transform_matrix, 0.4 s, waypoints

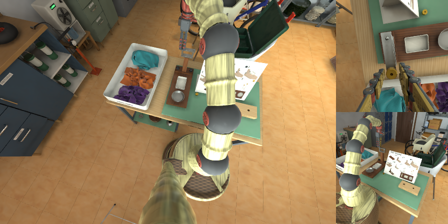R 770 158 1098, -1 0 -100, -97 24 1, 34. Base. Camera 36 199 1672, 35 3 -93, 9 -100 0
matrix: -0.244 -0.970 -0.006 0.770 -0.970 0.244 -0.002 0.158 0.003 0.005 -1.000 1.098; gripper: 0.034
base: 0.000 0.000 0.000

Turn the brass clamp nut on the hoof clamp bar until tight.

matrix: 0.635 -0.773 -0.006 0.770 -0.773 -0.635 -0.003 0.158 -0.001 0.007 -1.000 1.098
